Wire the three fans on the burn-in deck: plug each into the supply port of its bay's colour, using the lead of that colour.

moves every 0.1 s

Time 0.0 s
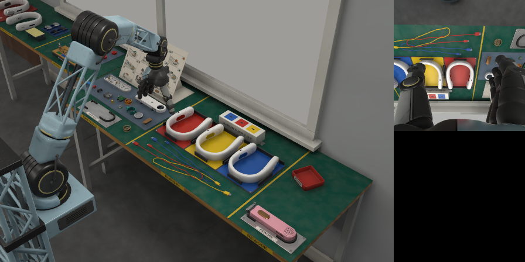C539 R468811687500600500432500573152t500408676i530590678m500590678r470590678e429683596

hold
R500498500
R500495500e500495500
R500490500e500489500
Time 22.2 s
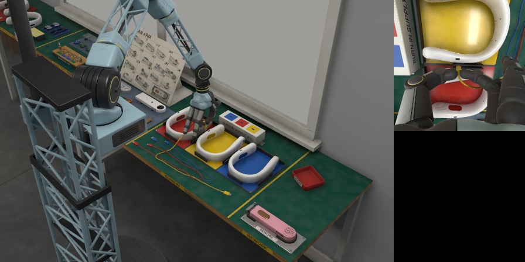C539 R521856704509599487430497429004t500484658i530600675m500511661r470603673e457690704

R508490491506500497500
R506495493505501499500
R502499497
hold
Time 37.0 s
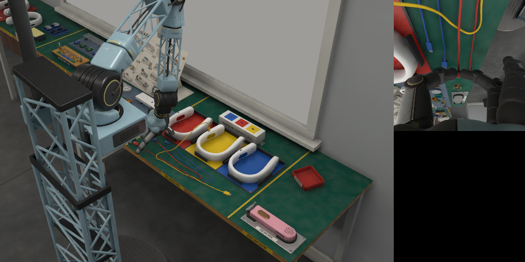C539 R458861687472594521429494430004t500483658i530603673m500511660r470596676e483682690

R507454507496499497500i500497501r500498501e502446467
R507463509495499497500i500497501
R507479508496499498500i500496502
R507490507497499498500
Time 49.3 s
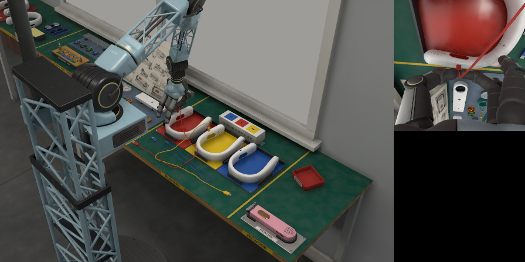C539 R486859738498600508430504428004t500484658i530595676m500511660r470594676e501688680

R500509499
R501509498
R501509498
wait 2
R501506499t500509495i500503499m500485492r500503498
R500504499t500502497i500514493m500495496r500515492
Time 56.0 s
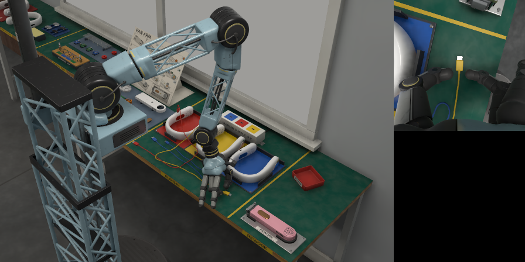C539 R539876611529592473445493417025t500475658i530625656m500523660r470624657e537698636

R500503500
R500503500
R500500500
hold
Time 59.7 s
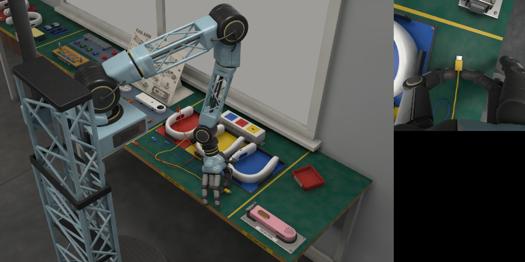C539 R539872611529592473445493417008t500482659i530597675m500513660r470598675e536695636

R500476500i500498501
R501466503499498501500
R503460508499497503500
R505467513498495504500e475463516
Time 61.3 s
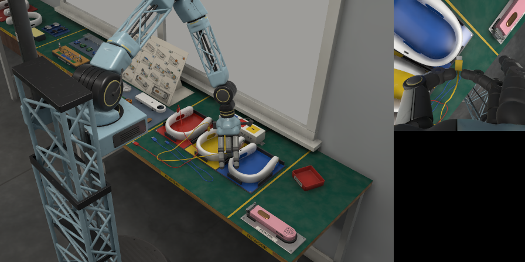C539 R549843638512595472487473405008t500482659i530596676m500513660r470596676e487680686

R515490544496481515500e474522526
R516492543498482515500e489516514
R517494542499482515500e500512505
R516495543500481515500e508511500
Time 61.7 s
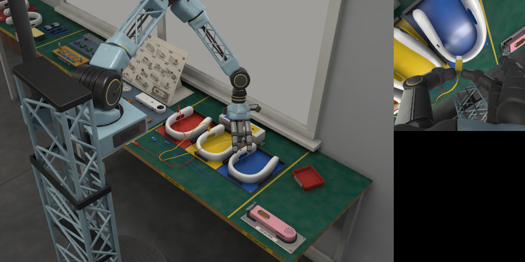C539 R555840657498595469521470407008t500482659i530596676m500513660r470596676e480687694

R516496543501481515500i500499501m500487493r500498500
R516497543502481515500
R516500543502481515500e517518497
R516504543503482515500e515529501
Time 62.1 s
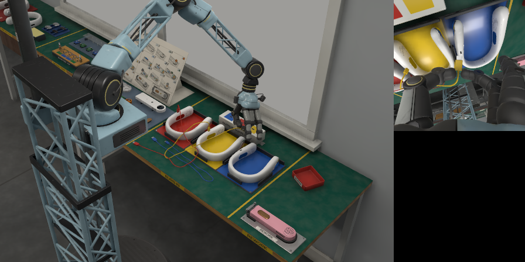C539 R562839676486594468552480417008t500482659i530595676m500513660r470594676e486694693

R516510544504482515500e517537501
R514518537504485513500e522538497
R510528525503490509500e521536495
R505531513503495505500e517530495
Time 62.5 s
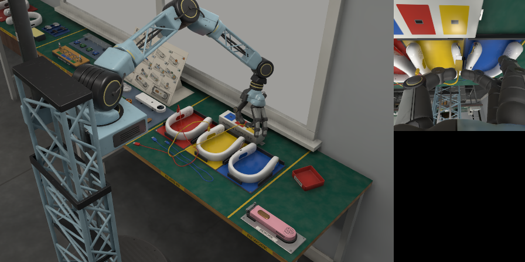C539 R566848690476592468570493429008t500482659i530595677m500513660r470594676e494710693

R502526505502498502500
R500516501
R499508500
hold
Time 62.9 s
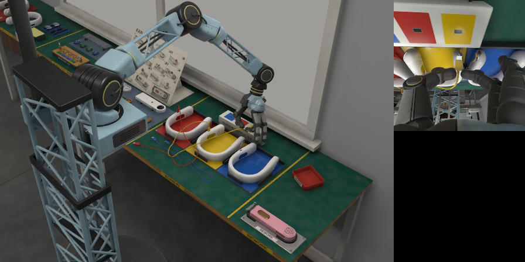C539 R566854691476592468571495430008t500482659i530595677m500513660r470594676e496717692

R500500499
hold
hold
hold
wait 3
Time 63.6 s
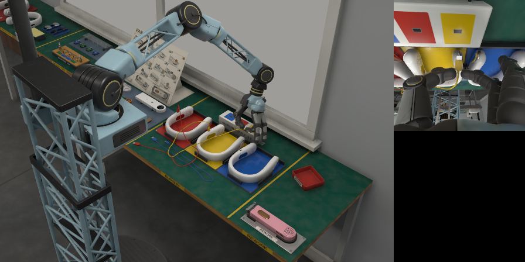C539 R567854690476592469571495430008t500482659i530595677m500513660r470594676e496717692

R501506503
R501513505
R500515503
R501511501
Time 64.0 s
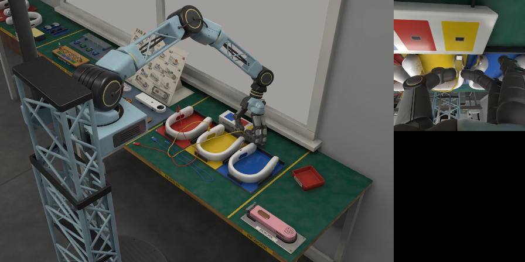C539 R567859692476592469571495430008t500482659i530595677m500513660r470594676e497721692

R503505503501500499500
R505502505
R504500505503500497500
R503499503505500495500
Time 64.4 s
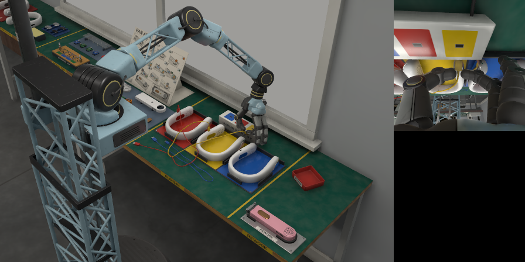C539 R569860694478593472571495429008t500482659i530595677m500513660r470594676e498722692

R502498502506499494500
R502499502507499493500
R502500502508500493500
R501499501508500493500
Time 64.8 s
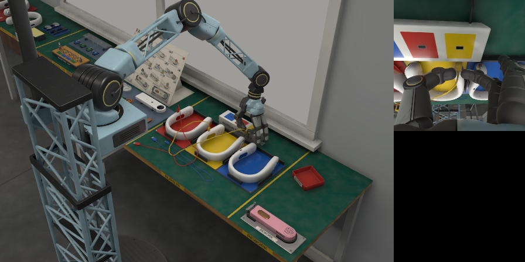C539 R570860695489598483571495429008t500482659i530595677m500513660r470594676e495711692

R501499501507499492500
R501499502507499492500
R501500502507500492500
R502500501508500493500
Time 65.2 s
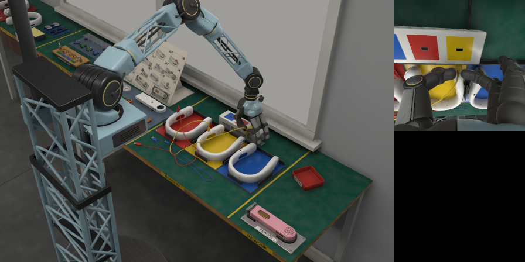C539 R571860696501600493571495430008t500482659i530595677m500513660r470594676e495703690

R501500501508499493500
R502500501507499493500
R501500502506500494500
R501500501505500495500
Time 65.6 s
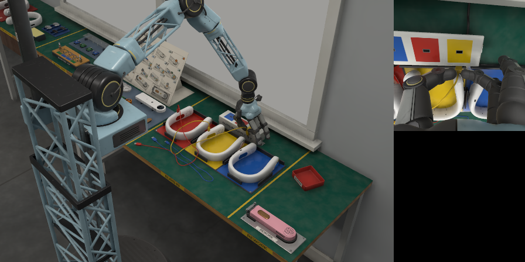C539 R572860696510599502571495430000t500486656i530595677m500506656r470594676e498696686

R501499501504500496500t500510494m500488494
R500499500503500498500t500506497m500493497
Rt500505498
Rt500500502i500530480m500501504r500531481
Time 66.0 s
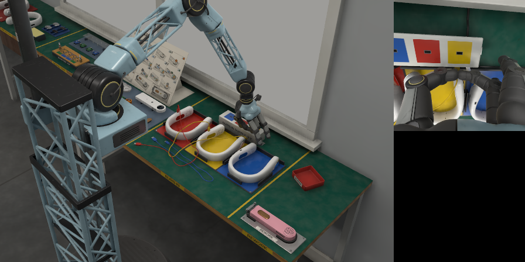C539 R572860697512599505571495430000t500487656i530596676m500506657r470595676e500694684

Rt500503502
Rt500504501
R500497500t500499500m500505501
R500487500t500495499m500508500
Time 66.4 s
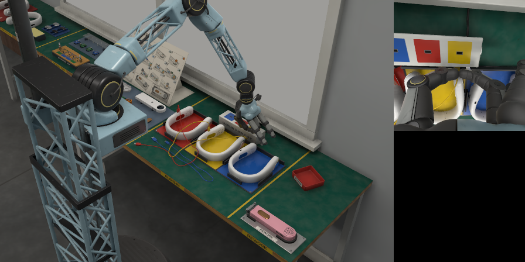C539 R572859697512599505571495430000t500487659i530624657m500510660r470624657e500694683

R498476499499501500500t500491499m500511499
R494466498497505500500t500489500m500512500
R488465496495509501500m500508500
R480476494492514501500t500495500e459495525
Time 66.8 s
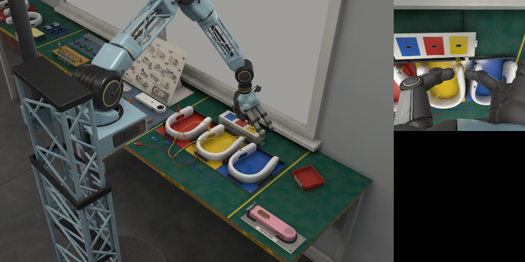C539 R568845695512599499564492423022t500477658i530624657m500522660r470625657e491686687

R475489491489519501500e453510532
R472498490486522500500e448524537
R470502490485523498500e445534538
R471509490486522497500
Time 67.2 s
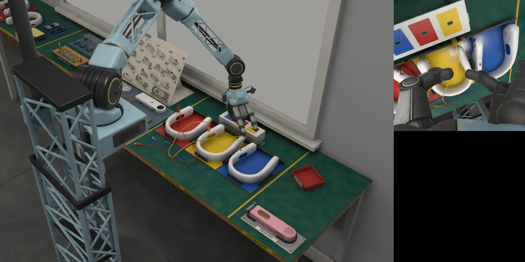C539 R555844691509597478536477410023t500475658i530625657m500522660r470625657e470693701

R475520491488518497500
R483527493491513497500
R492525497495506499500
R498518499498502500500
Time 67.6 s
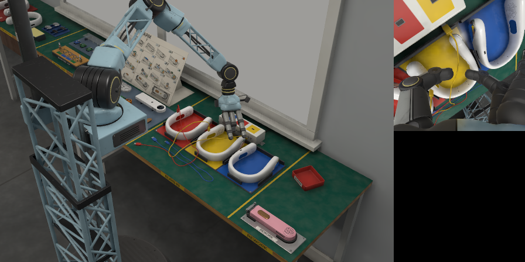C539 R549854688507594467520466408024t500475658i530625657m500522660r470625657e460709709

hold
hold
R499499500
hold
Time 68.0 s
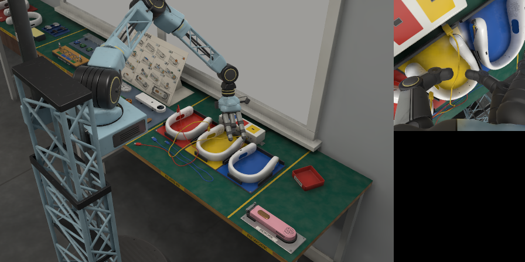C539 R549855688507594467520466408024t500475658i530625657m500522660r470625657e460711709

hold
R500500500
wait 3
R500506498
R501513496
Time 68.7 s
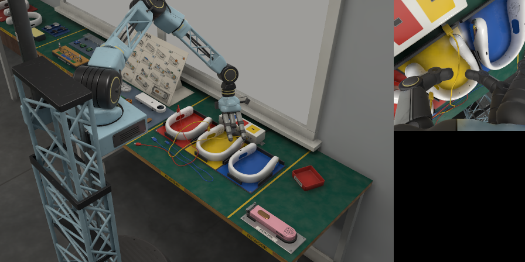C539 R549856688507594467520466408024t500475658i530625657m500522660r470625657e460711709

R501518494
R501518493
R502515494
R502512496
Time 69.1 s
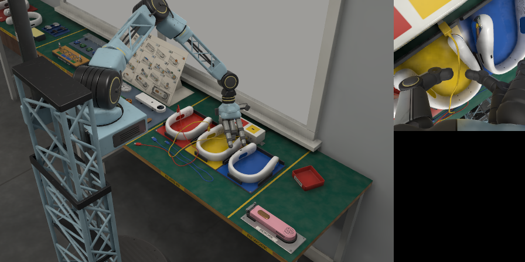C539 R550864685507594467520466408024t500475658i530625657m500522660r470625657e463717709

R500507498
hold
hold
R500500500
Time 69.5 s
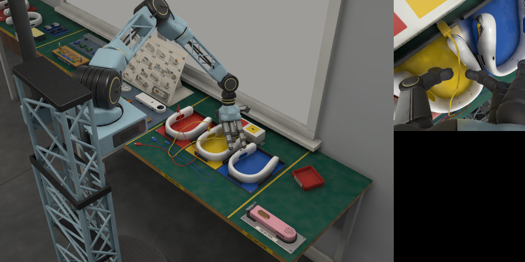C539 R550865685507594467520466408024t500475658i530625657m500522660r470625657e464718709

Rt500503500m500498500
Rt500506500m500495500
Rm500495500
Rm500495500
Rt500503500m500495500
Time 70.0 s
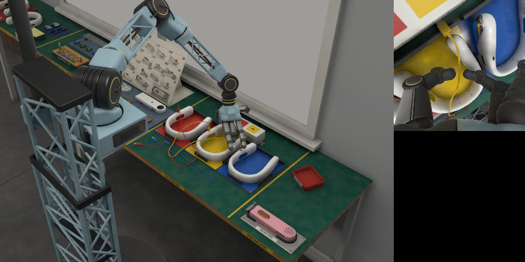C539 R550865685507594467520466408014t500481658i530625657m500517660r470625657e464718709

Rt500503500m500495500
Rt500503500m500495500
Rt500504500m500495500
Rt500504500m500495500
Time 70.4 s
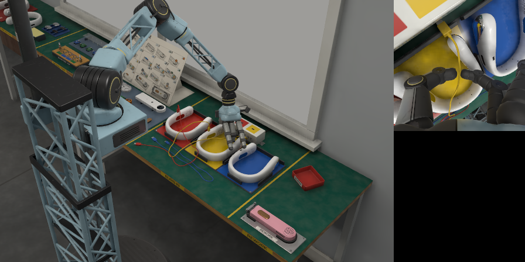C539 R550865685507594467520466408005t500483658i530625657m500512660r470625657e464718709

Rt500504500m500495500
Rt500505500
Rt500505500m500495500
Rt500505499m500494499
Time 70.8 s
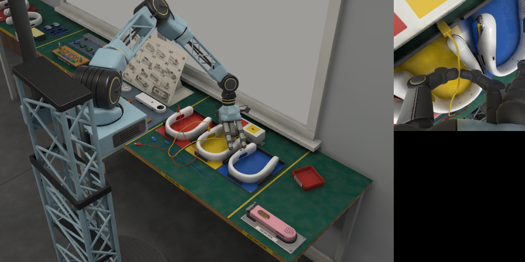C539 R550865685507594467520466408000t500487660i530625657m500508662r470625657e464718709

Rt500502498m500496498
Rt500506496i500495504m500490494r500497502
Rt500510493i500493506m500484490r500493506
Rt500511493i500492506m500483489r500493506
Ri500492506r500492506
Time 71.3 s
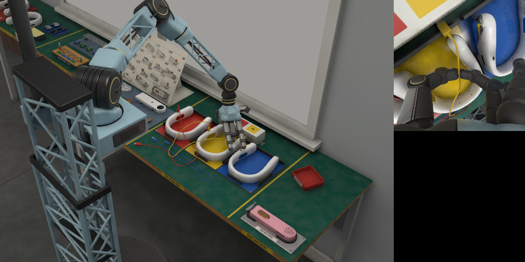C539 R550865685507594467520466408000t500488658i530617663m500507660r470618663e464718709

Ri500492506r500492506
Ri500492505r500492506
Ri500492505r500492505
Ri500492505r500492505
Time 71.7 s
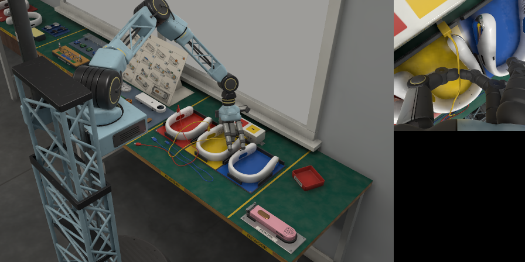C539 R550865685507594467520466408000t500488657i530608669m500507660r470608670e464718709

Ri500492504m500484491r500494504
Ri500492504r500493504
Ri500493504r500495503
R500498500r500498501
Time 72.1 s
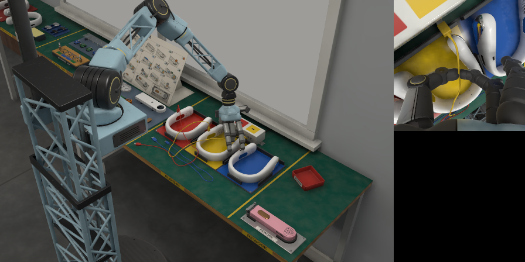C539 R550865685507594467520466408000t500488657i530599674m500507660r470601674e464718709

R500489500i500495503r500498501
R500478500r500499500
R500467500
R500461499r500498500
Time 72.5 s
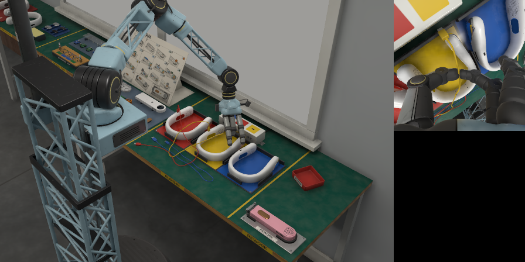C539 R550852685507594467520466408000t500488657i530595676m500507660r470599674e461707708

R501458499r500497501
R500457500r500496502
R500457500
R499459496500501500500
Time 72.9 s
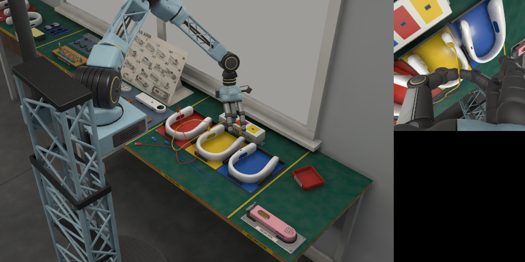C539 R550836685508594467520467408000t500488657i530595676m500507660r470596676e457697707

R498468483501505500500
R496479469502510499500r500499500
R495489460503513498500
R493495458504514499500
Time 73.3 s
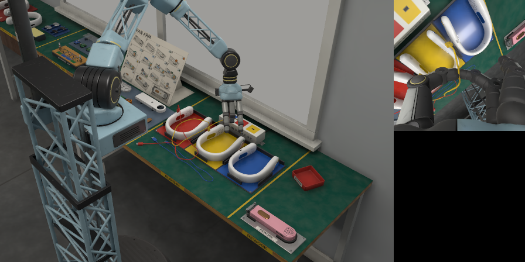C539 R548828671505595471505470405000t500488657i530595676m500507660r470594676e458686703

R493499458504515499500
R494500458503515499500
R494500458503515499500
R494500459503514499500
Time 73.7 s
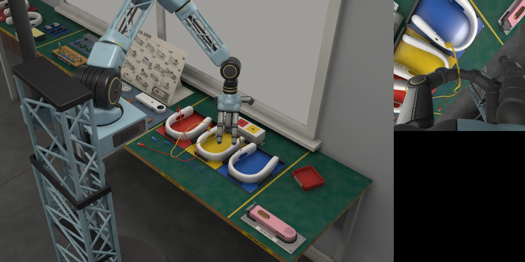C539 R545828653500597476483476404000t500488657i530595676m500507660r470594676e466679697

R493501458503514500500
R493502458503514500500
R494502458503515500500
R494502458502515500500
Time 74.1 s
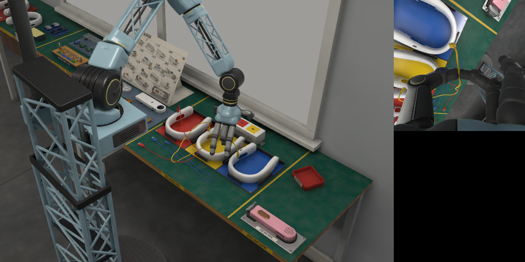C539 R542829635496598481462481410000t500488657i530595676m500507660r470594676e478674689

R493503458502514500500
R493504459502514500500
R494506458502515500500
R494508458502515501500e533504478
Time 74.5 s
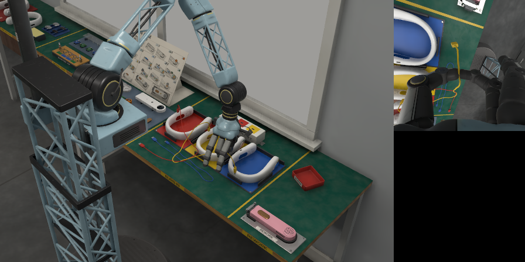C539 R539831616492599485443484419000t500488657i530595676m500507660r470594676e491672679

R494512460502514501500e534509478
R494518464502512501500
R496528475501509500500
R498536486500505500500
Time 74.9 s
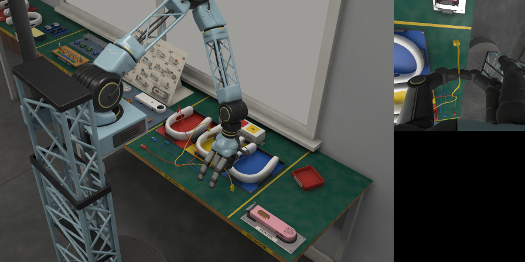C539 R537841603489599489431485429000t500488657i530595676m500507660r470594676e506678670

R497540497
R494540504
R489537511
R482532518
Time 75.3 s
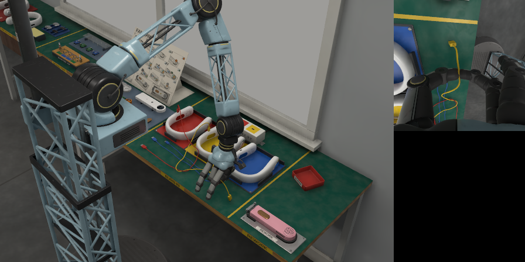C539 R533858606489599489431484430000t500488657i530595676m500507660r470594676e514691669

R478529522e497520512
R477528522e494521515
R477527522e493522515
R479524521e492519515
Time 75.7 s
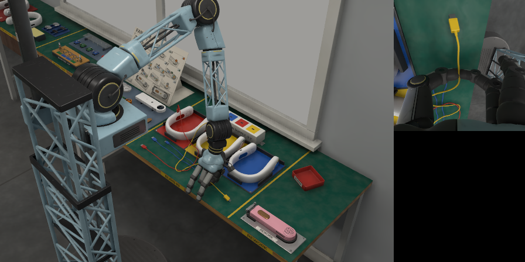C539 R523871616489599489431484430000t500488657i530595676m500507660r470594676e512700675

R483519517
R488514512
R493507506
R498502502
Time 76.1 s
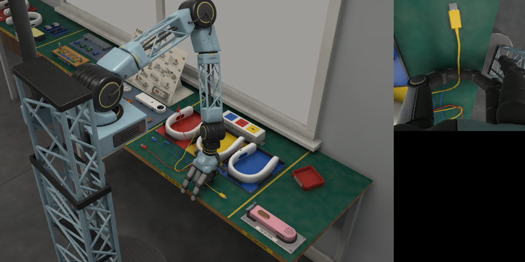C539 R519876620489599489431484430000t500488657i530595676m500507660r470594676e509705679

hold
hold
hold
hold
R500499500t500508495i500503499m500487492r500503499
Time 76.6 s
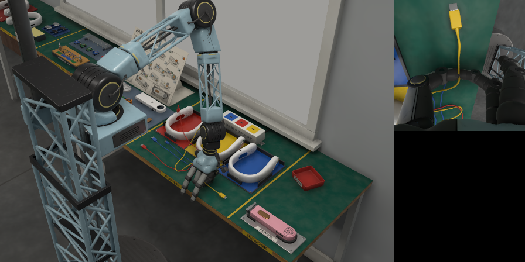C539 R519876620489599489431485430000t500488657i530595676m500507660r470594676e509705679

R500498500t500501498i500514493m500497497r500514493
R500498500t500494500i500524485m500508500r500521487
R500498500t500491501i500521486m500512501r500524484
R500496500t500491501i500515489m500512501r500518487
